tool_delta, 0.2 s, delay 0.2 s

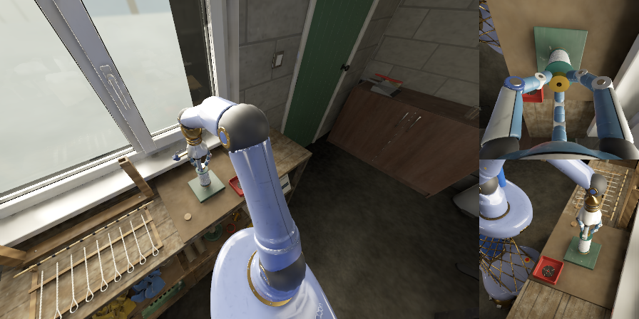R -178 563 483, -1 100 -1, -20 1 98, 28, tips 0 -22 146, 19 10 146, -19 11 146. Base. Camera 744, 0 73 68, 100 0 0

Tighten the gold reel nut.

R500500499499500613485t500512495i483493492m515489492 B500500500
